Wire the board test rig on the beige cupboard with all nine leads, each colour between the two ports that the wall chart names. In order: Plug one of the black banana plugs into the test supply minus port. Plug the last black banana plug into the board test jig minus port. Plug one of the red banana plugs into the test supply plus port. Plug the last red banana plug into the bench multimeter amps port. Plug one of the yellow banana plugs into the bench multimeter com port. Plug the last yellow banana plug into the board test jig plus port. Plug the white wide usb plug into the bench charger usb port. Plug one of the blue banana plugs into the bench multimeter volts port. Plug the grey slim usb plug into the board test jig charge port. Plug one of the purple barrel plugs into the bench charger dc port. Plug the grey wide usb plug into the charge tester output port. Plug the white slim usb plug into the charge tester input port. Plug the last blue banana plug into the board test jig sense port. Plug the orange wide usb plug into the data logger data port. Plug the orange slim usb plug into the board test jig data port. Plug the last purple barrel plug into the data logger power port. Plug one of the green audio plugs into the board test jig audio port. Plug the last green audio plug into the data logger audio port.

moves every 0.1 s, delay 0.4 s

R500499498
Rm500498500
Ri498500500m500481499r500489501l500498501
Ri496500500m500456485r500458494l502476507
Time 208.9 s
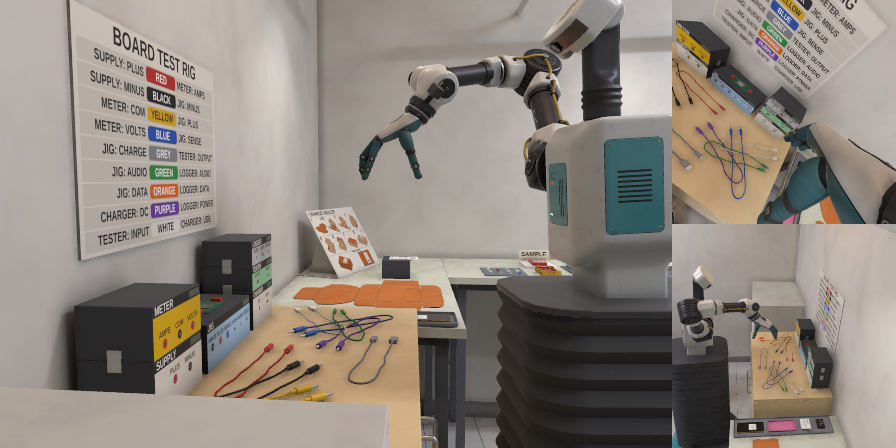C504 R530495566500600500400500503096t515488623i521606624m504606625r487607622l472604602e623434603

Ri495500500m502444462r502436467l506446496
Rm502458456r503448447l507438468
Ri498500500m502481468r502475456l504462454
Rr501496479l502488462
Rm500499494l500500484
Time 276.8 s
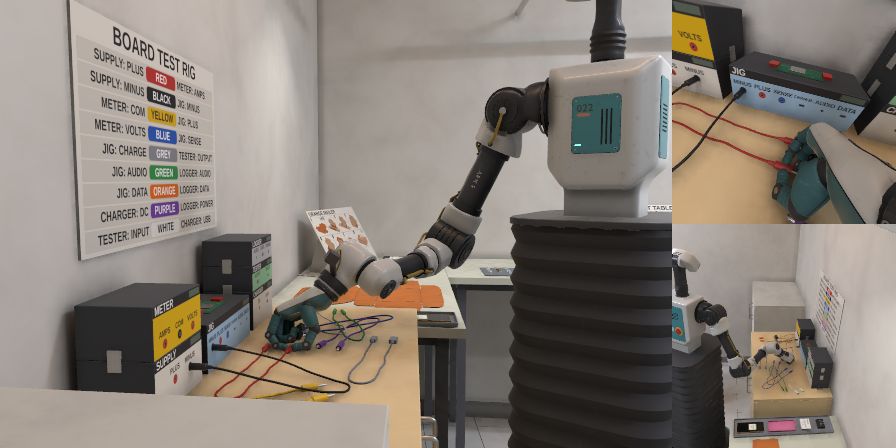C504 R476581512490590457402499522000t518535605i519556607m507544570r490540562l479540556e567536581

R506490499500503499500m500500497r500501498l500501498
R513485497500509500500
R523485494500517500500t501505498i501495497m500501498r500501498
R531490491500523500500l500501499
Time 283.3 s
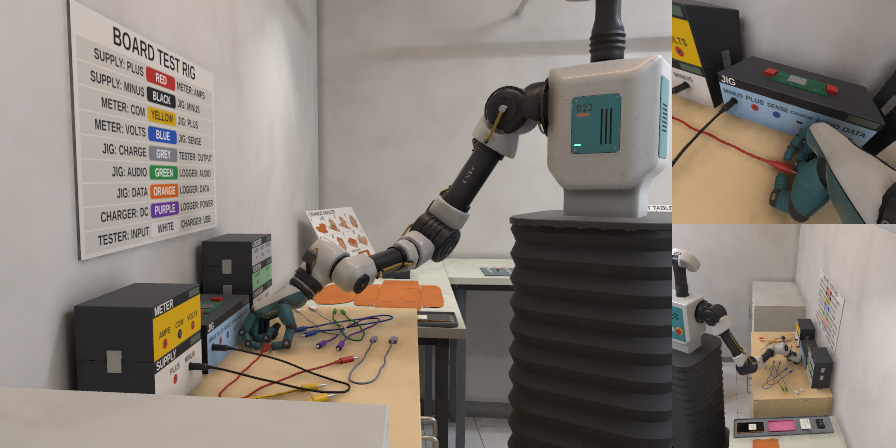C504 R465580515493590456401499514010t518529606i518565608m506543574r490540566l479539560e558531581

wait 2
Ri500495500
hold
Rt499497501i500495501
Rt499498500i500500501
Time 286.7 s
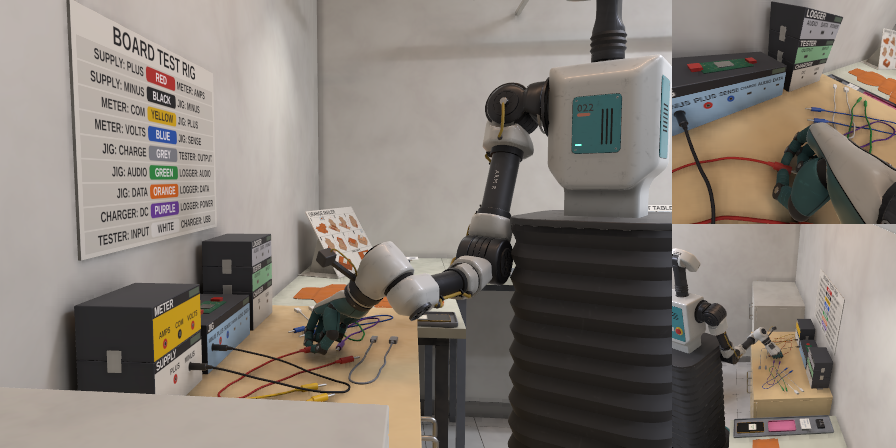C504 R488578502458590485465500594000t518535606i519555608m507545563r490543556l478542551e577539539

Rt500506497i500495497
Rt500507497i500494497r500500499
Rt501508496i501493496m500500499l501500499
Rt501504498i501496498
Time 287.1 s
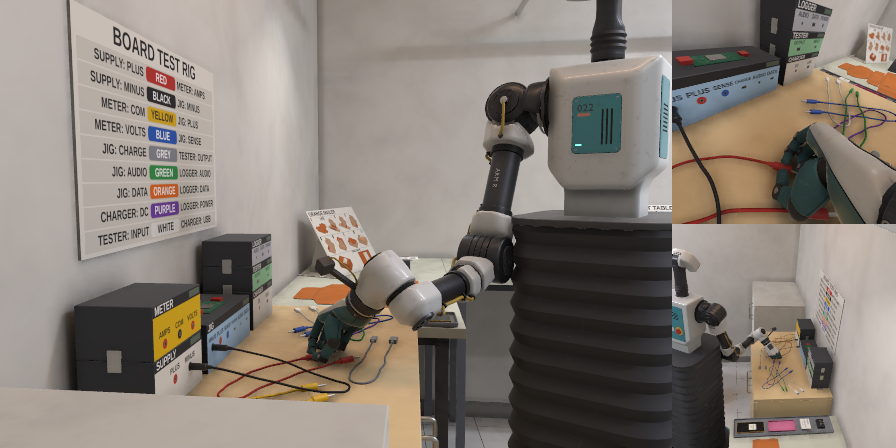C504 R489580501457589487471500596000t518535606i519555608m507545563r490543556l478542551e576538536

R502500500500500500500t501500500i501500500m500500501r500500501l500500501
Rt500498500i500502500m500500501r500500501l500500501
Rt500496500i500504500
R501500500t499493501i498509500m500499502r500499502l500500501
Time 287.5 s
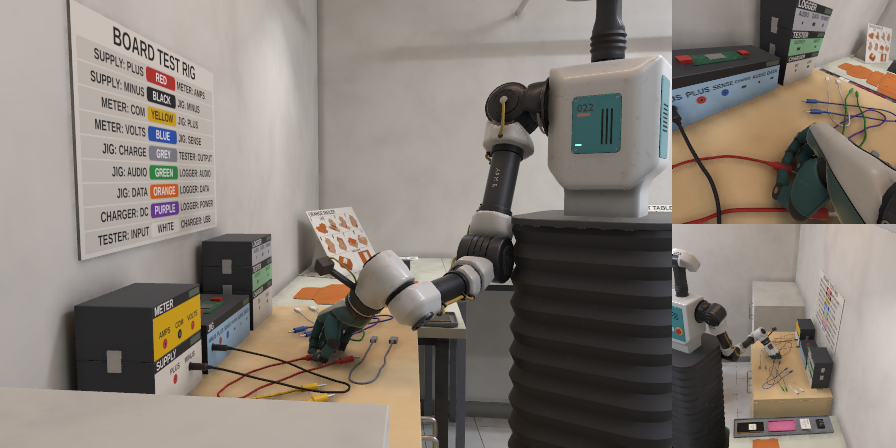C504 R489580500458590487471500596000t518535606i519555608m507545563r490543556l478542551e576538535

Rt499492502i498510500m500499505r500498504l500499504
Rt499492502i498509500m500500506r500500504
Rt498494501i498506501m500500506r500500504l501498505
Rt498498500i499503500m500500506r500499506l501498505
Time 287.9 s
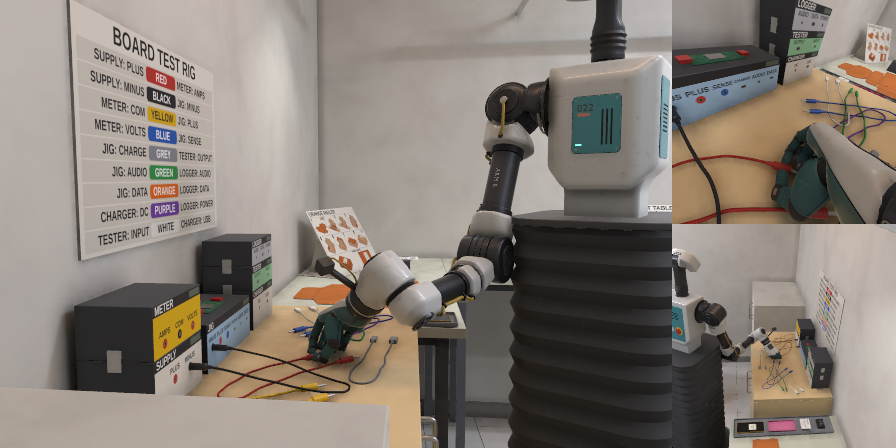C504 R489580500458590487471500596003t519533606i519557607m507545564r490543557l478542552e576538535

Rt499504499i500496499m500500503r500498504l501499503
Rt500508498i501492498m500500499r500499499l501501499
Rt500510497i502490497m500500497l501500497
R501498501m500500497l501500497
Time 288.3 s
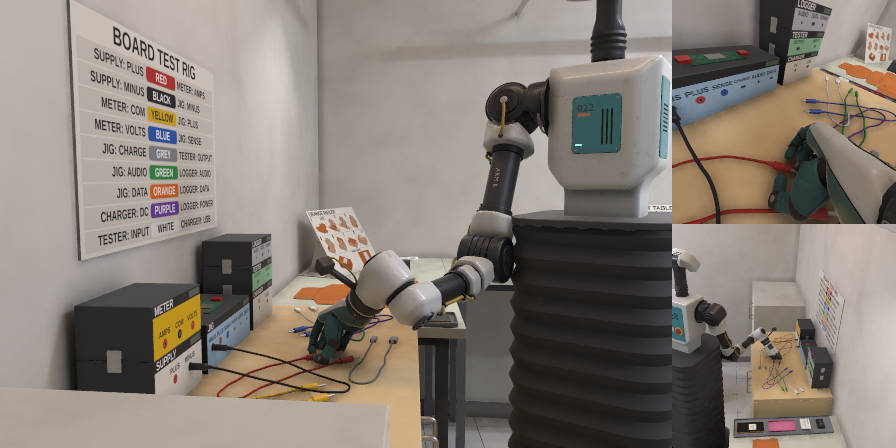C504 R489580501458590487471500596014t518527606i517568607m507544570r490542561l478540556e576538535

R501494501t500505499i501496499m500500497r500500497l500500498
R501489500t499493502i498506503m500500502r500500502l500500503
R501487500t499491504i498508504m500500505r500501503
R501485500l500500503
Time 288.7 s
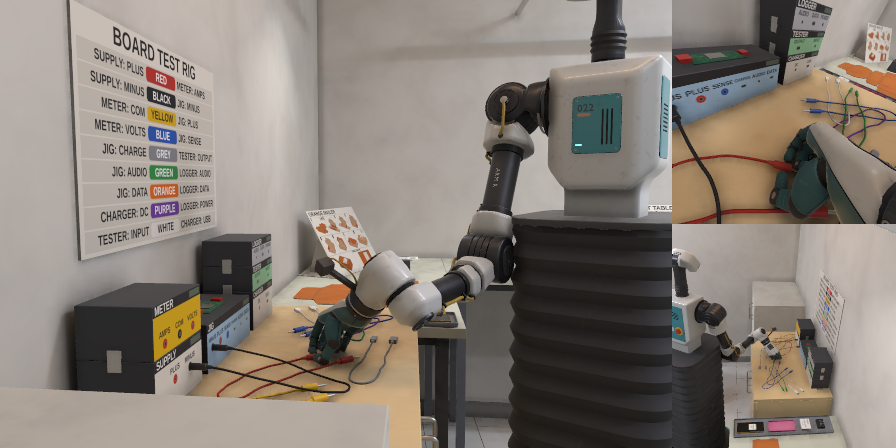C504 R489581500458590487471500596005t518533604i518561605m507544571r490541563l479540557e576538535

R501483500t500498501i499502501r500500502l500500501
R501481500500496500500i500499500
R502481501500490500500
R503481504500483500500
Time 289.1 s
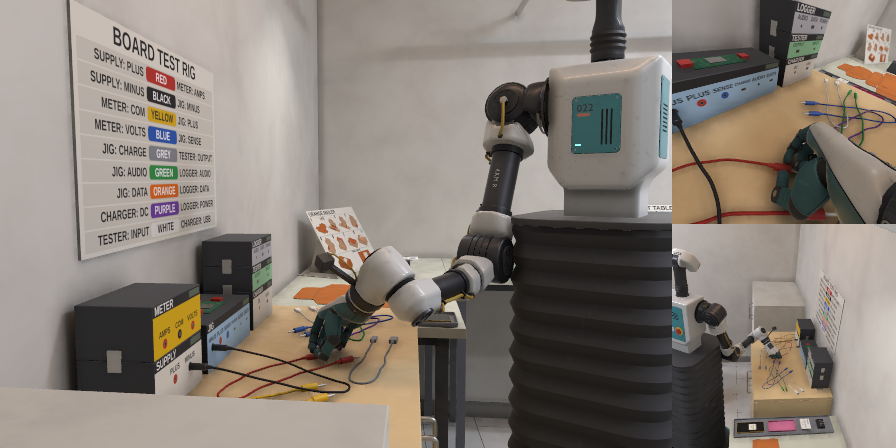C504 R489578501458590487471500596008t517531605i518563607m507544572r490540564l479539558e576538536

R504479506500476500500
R505480506500472501500
R505485506500470501500
R504492506500470501500
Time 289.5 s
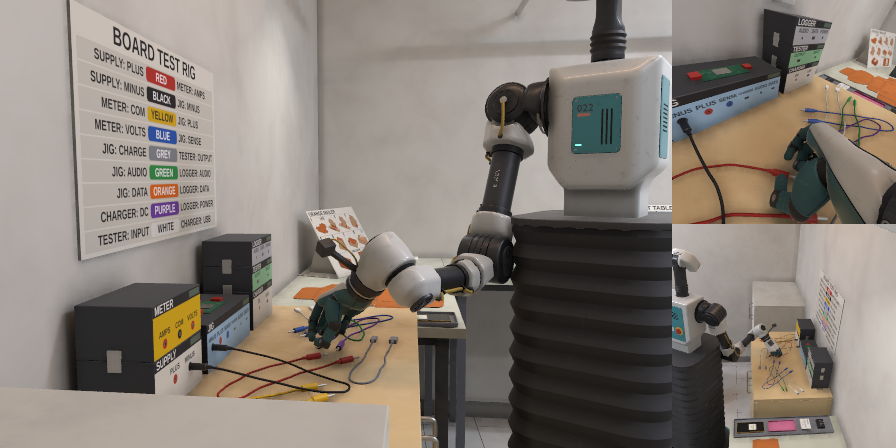C504 R489572501459590485466500594011t517528606i517565608m507544574r490540566l479539559e577539537

R504495505500471500500
R504497505500471500500
R504497505500471500500
R504497505500470500500
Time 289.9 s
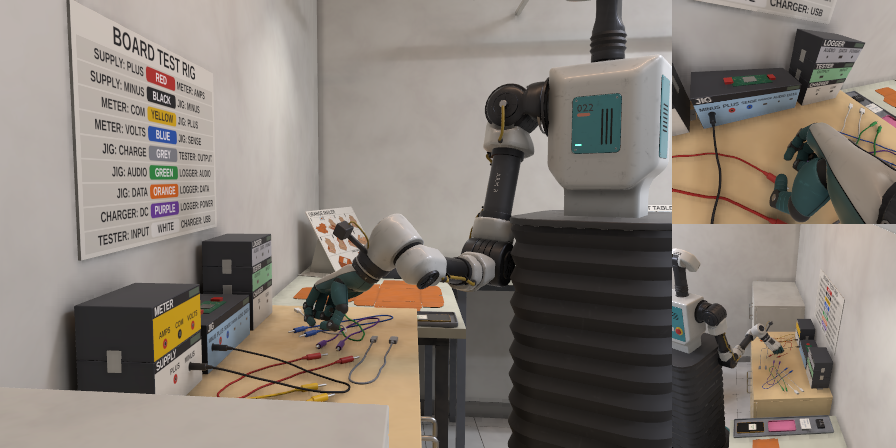C504 R491566502466590472437500578011t517529606i517565608m507544574r490540566l479539559e581542549

R504497505500470500500
R504497504500470500500
R504498504500470500500
R504497504500470500500
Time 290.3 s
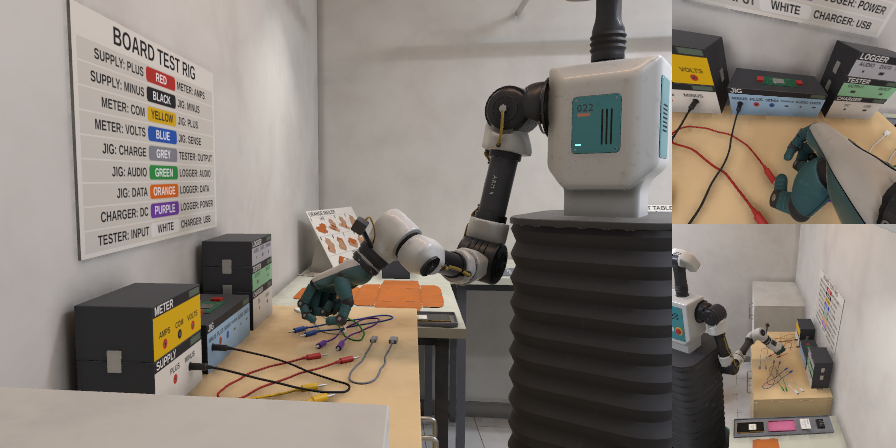C504 R492565504479590462412500548011t517529606i517565608m507544574r490540566l479539559e580543565

R504496504500470500500
R503495504500472500500
R503495504500475500500
R502495503499480500500
